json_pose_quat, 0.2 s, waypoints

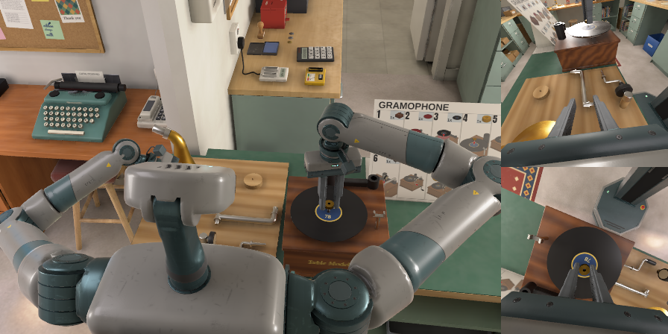R 499 -232 1022, 0 1 -100, -23 97 1, 25. L 564 119 945, -2 -77 -64, -100 2 0, 42. Base. Camera -389 -190 1940, 74 13 -66, 12 -99 -6
{"right": {"position": [0.499, -0.232, 1.022], "rotation": [0.001, 0.117, -0.993, -0.003], "gripper": 0.025}, "left": {"position": [0.564, 0.119, 0.945], "rotation": [0.302, 0.634, -0.647, 0.296], "gripper": 0.042}, "base": [0.000, 0.000, 0.000]}

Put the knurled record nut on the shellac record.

{"right": {"position": [0.497, -0.232, 1.019], "rotation": [-0.001, 0.117, -0.993, 0.001], "gripper": 0.019}, "left": {"rotation": [0.303, 0.634, -0.647, 0.296]}}
